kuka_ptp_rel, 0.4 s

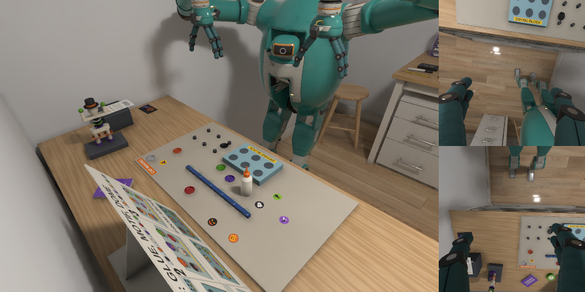R joints 92 51 -48 96 98 -114 -23, 443 -148 283, 0 0 -100, 0 100 0, 126, tips 0 -75 146, 12 74 147, -12 74 147. L joints 100 85 -66 119 -65 98 -31, 352 262 276, 0 0 -100, 0 -100 0, 126, tips 0 75 145, 12 -74 147, -12 -74 147. Torso joints 487. Base. Camera 1103 591 557, -56 -58 -59, -70 72 -5

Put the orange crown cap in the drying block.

R: PTP_REL {A1 -0.07, A2 0.11, A3 0.04, A4 0.06, A5 0.02, A6 0.02, A7 -0.06}
L: PTP_REL {A1 0.07, A2 -0.13, A3 0.00, A4 0.01, A5 0.01, A6 0.04, A7 0.14}
SET_base({forward 44.0, left 55.3, turn_left -1.19})
